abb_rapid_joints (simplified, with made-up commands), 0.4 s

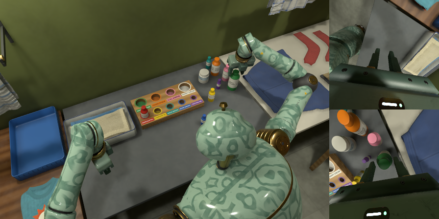R joints 157 80 -104 106 -138 136 6, 526 -466 112, 17 -12 -98, -53 -85 2, 52. L joints 154 58 -88 110 -120 151 83, 480 285 191, 1 0 -100, 100 -6 1, 25. Torso joints 58. Base. Camera 63 326 967, 48 -36 -80, -64 -77 -4
T_ROB_R: MoveAbsJ [156.7,79.5,-104.3,106.5,-137.7,136.0,5.8], v10, fine, tool0;
T_ROB_R: g_MoveTo 52.3;
T_ROB_L: MoveAbsJ [154.3,58.5,-88.0,110.0,-120.4,150.9,82.6], v10, fine, tool0;
T_ROB_L: g_MoveTo 25.3;
Set_torso [57.9];
Set_base [0.0,0.0,0.0];

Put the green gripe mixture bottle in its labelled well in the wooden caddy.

T_ROB_R: MoveAbsJ [156.7,79.4,-104.3,106.3,-137.7,136.0,5.7], v10, fine, tool0;
T_ROB_R: g_MoveTo 47.3;
Set_base [0.1,-0.2,0.0];
